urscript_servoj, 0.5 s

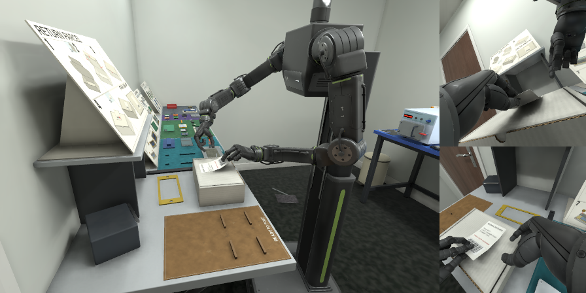R joints 48 35 -77 93 72 -41 44, 454 0 977, -45 51 -73, 88 38 -27, 18, tips 13 18 104, 13 60 106, 5 37 63, -8 34 55, -18 33 50. L joints -15 12 -47 95 76 67 -59, 388 83 957, 84 9 -53, -47 -34 -81, 0, tips 12 -35 105, 20 -42 105, 5 -46 105, -8 -36 47, -18 -35 43. Torso joints 908. Base. Camera 462 912 1326, -6 -93 -35, -100 6 2
servoj([0.8352, 0.6066, -1.3407, 1.6253, 1.2628, -0.7203, 0.7673]) # right
rq_move(199) # right
set_thumb([0.013, 0.018, 0.104]) # right
set_index([0.013, 0.060, 0.106]) # right
set_middle([0.005, 0.037, 0.063]) # right
set_ring([-0.008, 0.034, 0.055]) # right
set_little([-0.018, 0.033, 0.050]) # right
servoj([-0.2635, 0.2117, -0.8198, 1.6550, 1.3336, 1.1699, -1.0240]) # left
rq_move(255) # left
set_thumb([0.012, -0.035, 0.105]) # left
set_index([0.020, -0.042, 0.105]) # left
set_middle([0.005, -0.046, 0.105]) # left
set_ring([-0.008, -0.036, 0.047]) # left
set_little([-0.018, -0.035, 0.043]) # left
set_torso([0.908])
set_base([0.000, 0.000, 0.0000])

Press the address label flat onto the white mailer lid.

servoj([0.8057, 0.3988, -1.3808, 1.4917, 1.0960, -0.6923, 0.8939]) # right
rq_move(198) # right
set_thumb([0.013, 0.018, 0.105]) # right
set_middle([0.005, 0.037, 0.062]) # right
servoj([-0.2627, 0.2095, -0.8215, 1.6398, 1.3289, 1.1735, -1.0126]) # left
set_thumb([0.015, -0.050, 0.099]) # left
set_index([0.019, -0.039, 0.104]) # left
set_middle([0.004, -0.040, 0.102]) # left
set_ring([-0.009, -0.035, 0.047]) # left
set_base([0.000, 0.000, -0.0002])
